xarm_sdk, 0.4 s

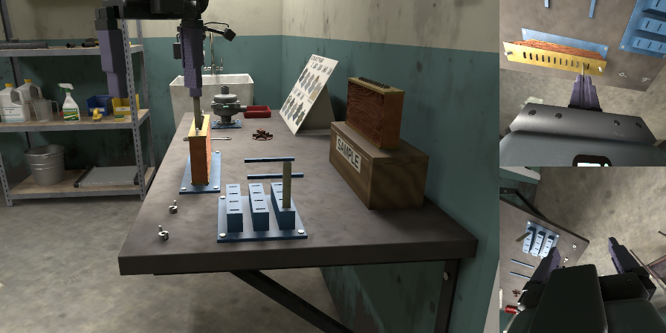R 463 1 314, 0 0 -100, 0 -100 0, 94. L 97 316 233, 0 0 -100, 77 -64 0, 2. Base. Camera 903 -254 374, -69 64 -33, 68 73 -2
right.set_servo_cartesian([463.1, 1.4, 314.5, 180.0, 0.0, 0.0])
right.set_gripper_position(850)
left.set_servo_cartesian([97.4, 316.1, 233.2, -179.9, 0.2, 50.4])
left.set_gripper_position(22)
base.move(0.0, 0.0, 0.0)

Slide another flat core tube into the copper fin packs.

right.set_servo_cartesian([463.1, 1.5, 314.3, 180.0, 0.0, 0.0])
left.set_servo_cartesian([97.4, 316.3, 172.5, -180.0, 0.1, 50.4])
left.set_gripper_position(37)
base.move(0.0, -0.1, 0.0)
